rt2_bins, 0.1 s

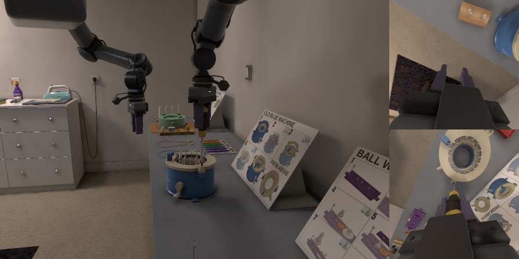R 421 -137 273, 0 0 -100, 90 44 0, 30. L 311 214 191, 0 -1 -100, 0 -100 1, 36. Base. Camera -47 -936 473, 47 85 -23, 88 -48 1

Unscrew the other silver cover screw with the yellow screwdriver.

0 128 128 128 128 128 86 255 128 128 128 128 128 128 158 128 128 128
